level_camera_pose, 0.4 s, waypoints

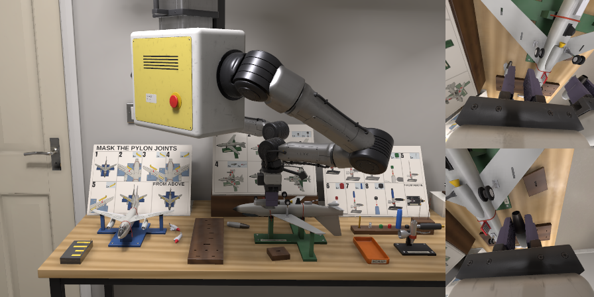R 161 472 1369, 0 100 0, -1 0 -100, 21. L 189 439 1519, 1 100 0, -1 0 -100, 19. Base. Camera 643, 0 21 98, 100 0 0
R540618592500600500499500400021 L547610630501600500499500400019 B500500500

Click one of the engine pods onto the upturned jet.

R558618588500600500499500400000 L547610630500600500499500400019
